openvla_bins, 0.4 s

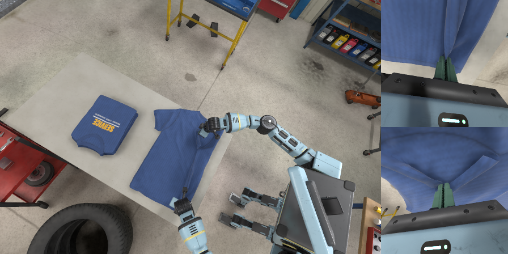R 67 37 1303, -35 26 90, -47 78 -41, 3. L -71 460 1106, -16 36 92, 88 48 -4, 3. Base. Camera 2043, 15 -38 -91

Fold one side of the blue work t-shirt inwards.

123 126 128 129 126 129 1 126 128 129 128 128 128 3 128 128 128
